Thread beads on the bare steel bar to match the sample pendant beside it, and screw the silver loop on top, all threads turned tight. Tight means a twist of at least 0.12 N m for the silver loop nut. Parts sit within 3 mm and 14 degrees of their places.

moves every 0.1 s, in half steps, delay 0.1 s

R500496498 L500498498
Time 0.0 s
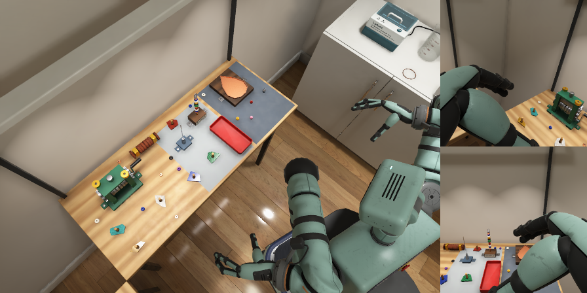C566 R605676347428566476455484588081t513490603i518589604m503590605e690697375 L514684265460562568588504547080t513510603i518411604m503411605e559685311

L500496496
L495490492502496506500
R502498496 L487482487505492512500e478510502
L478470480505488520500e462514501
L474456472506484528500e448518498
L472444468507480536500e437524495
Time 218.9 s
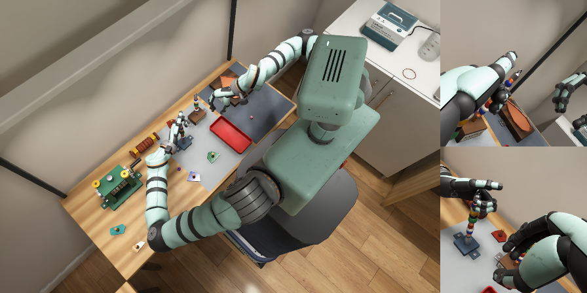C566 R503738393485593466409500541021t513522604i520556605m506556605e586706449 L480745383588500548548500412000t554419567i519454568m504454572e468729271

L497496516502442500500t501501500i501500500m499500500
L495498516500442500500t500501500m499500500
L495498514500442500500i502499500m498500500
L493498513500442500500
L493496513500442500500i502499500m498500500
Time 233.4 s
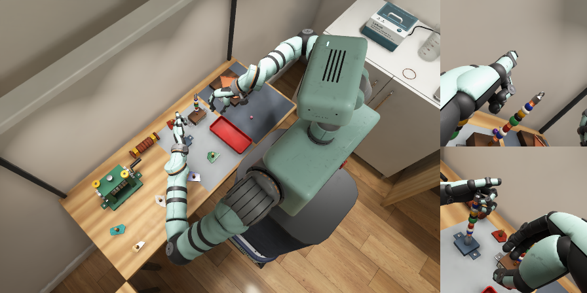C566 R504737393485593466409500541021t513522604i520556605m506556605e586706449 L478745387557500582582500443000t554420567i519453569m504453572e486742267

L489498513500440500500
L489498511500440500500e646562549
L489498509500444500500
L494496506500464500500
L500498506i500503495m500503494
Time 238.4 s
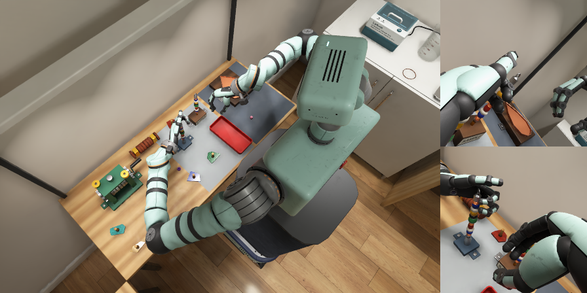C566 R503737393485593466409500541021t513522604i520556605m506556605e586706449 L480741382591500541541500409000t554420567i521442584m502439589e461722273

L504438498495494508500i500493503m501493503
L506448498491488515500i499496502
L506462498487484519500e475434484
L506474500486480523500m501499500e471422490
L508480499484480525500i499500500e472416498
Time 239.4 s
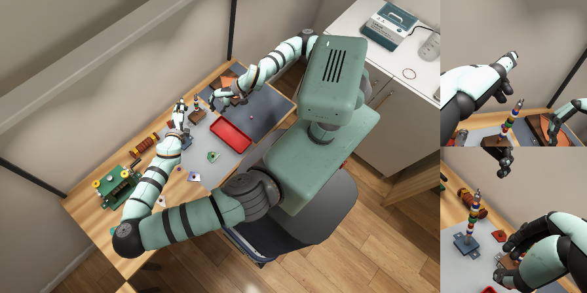C566 R503738393485593466409500541021t513522604i520556605m506556605e586706449 L481725382568541561567499426000t554420567i520433588m504429593e450686270

L504492498495494508500e498490506
hold
hold
hold
hold
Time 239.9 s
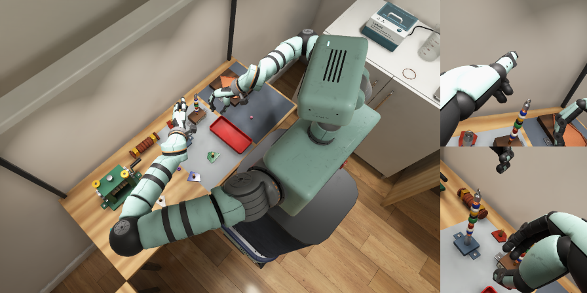C566 R503738393485593466409500541021t513522604i520556605m506556605e586706449 L481724382563547562570500429000t554420567i520433588m504429593e449684270

hold
hold
L502498500
hold
hold
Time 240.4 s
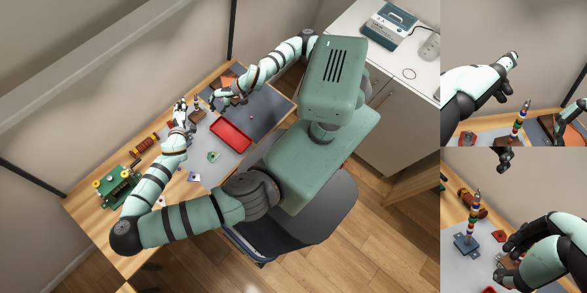C566 R503737393485593466409500541021t513522604i520556605m506556605e586706449 L481724382563547562570500428000t554420567i520433588m504429593e449685271

hold
hold
hold
hold
hold
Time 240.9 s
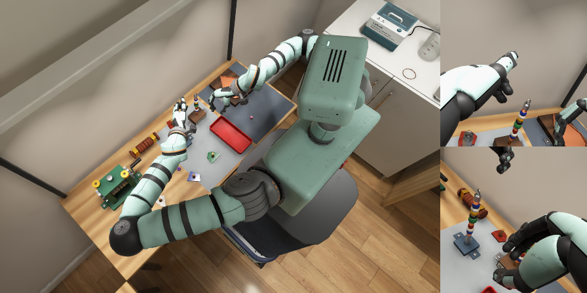C566 R503737393485593466409500541021t513522604i520556605m506556605e586706449 L481724382563547562570500428000t554420567i520433588m504429593e449685271

done
